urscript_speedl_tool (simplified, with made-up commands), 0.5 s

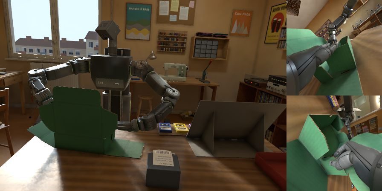R -373 439 886, 5 94 -35, 99 -9 -8, 0, tips 12 33 104, 17 44 105, 1 42 105, -11 41 101, -24 41 91. L -131 452 907, -59 81 -1, 81 58 10, 37, tips 57 -76 71, 29 -121 81, 5 -130 84, -20 -124 78, -41 -103 70. Base. Camera 494, 1 25 97, 100 -6 0

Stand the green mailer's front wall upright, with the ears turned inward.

right: speedl(in_tool([0.000, 0.000, 0.000, 0.00, 0.00, 0.00]), a=5)
right: rq_move(255)
right: set_thumb([0.000, -0.002, 0.002])
right: set_index([0.000, 0.000, 0.000])
right: set_middle([0.000, 0.000, 0.000])
right: set_ring([0.001, -0.001, -0.002])
right: set_little([-0.002, 0.000, 0.001])
left: speedl(in_tool([-0.032, 0.003, 0.021, -0.04, 0.18, -0.07]), a=5)
left: rq_move(122)
left: set_thumb([0.001, 0.003, 0.001])
left: set_index([0.000, 0.000, 0.000])
left: set_middle([0.000, 0.000, 0.000])
left: set_ring([0.000, 0.000, 0.000])
left: set_little([0.000, 0.000, 0.000])
set_base([0.000, 0.000, 0.000])
